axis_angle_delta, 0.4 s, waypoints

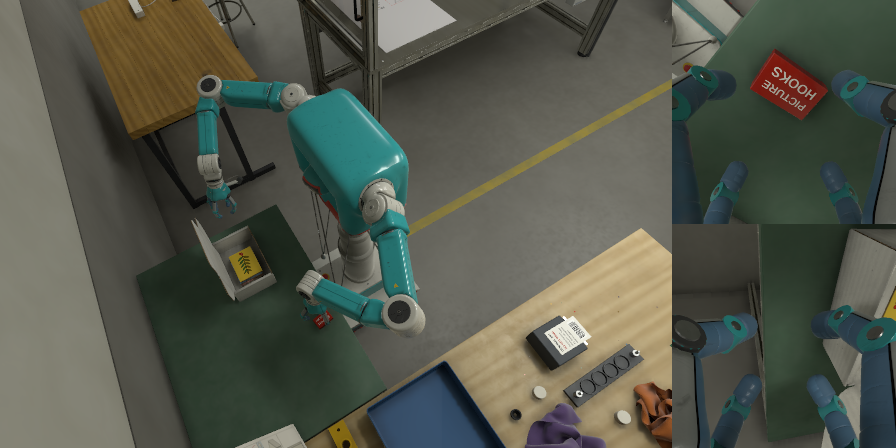R 448 -197 117, 16 20 -97, 68 69 26, 50, tips 0 -31 123, 32 0 123, 0 32 123, -31 0 123. L 324 335 84, 1 0 -100, 1 100 0, 80, tips 0 47 123, 46 0 123, 0 -46 123, -46 0 123. Base. Camera 401 814 1396, -19 -48 -86, -86 50 -9

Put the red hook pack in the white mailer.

right position: 0.0 0.0 0.0; thumb: 0.0 0.1 0.0; index: 0.0 0.0 0.0; middle: 0.0 0.0 0.0; ring: 0.0 0.0 0.0
left position: 0.0 0.6 -6.7; rotation: -0.05 0.03 1.00 9.4; gripper: 8.0; thumb: 0.0 0.0 0.0; index: 0.0 0.0 0.0; middle: 0.0 0.0 0.0; ring: 0.0 0.0 0.0
base: 0.0 0.0 0.0
